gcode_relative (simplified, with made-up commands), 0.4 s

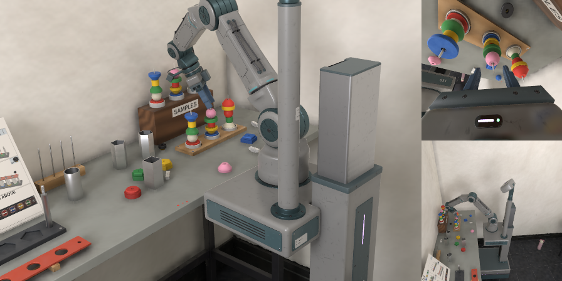R 530 -166 149, -33 -27 -90, 62 -79 1, 50. Base. Camera -842 1127 789, 67 -63 -39, -70 -71 -5

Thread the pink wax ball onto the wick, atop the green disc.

G91 G1 X-57.4 Y20.7 Z53.4
